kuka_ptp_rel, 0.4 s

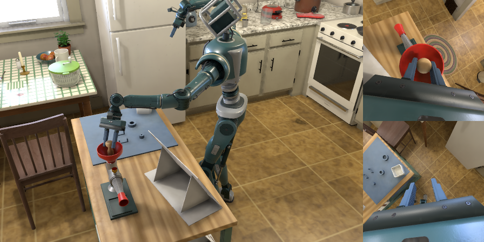R joints -19 130 43 115 -65 69 41, 437 -235 464, 42 6 -91, 15 -99 0, 40. L joints 61 78 -52 58 -132 82 67, 390 783 277, -1 57 -82, 100 -1 -1, 32. Torso joints 478. Base. Camera -336 1920 1248, 26 -80 -54, -95 -31 0

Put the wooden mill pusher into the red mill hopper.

R: PTP_REL {A1 -0.23, A2 0.51, A3 0.18, A4 -0.24, A5 0.16, A6 -0.07, A7 0.12}
L: PTP_REL {A1 -1.32, A2 -0.32, A3 -0.42, A4 -0.77, A5 0.58, A6 -1.61, A7 0.55}
L: GRIP(0.6)
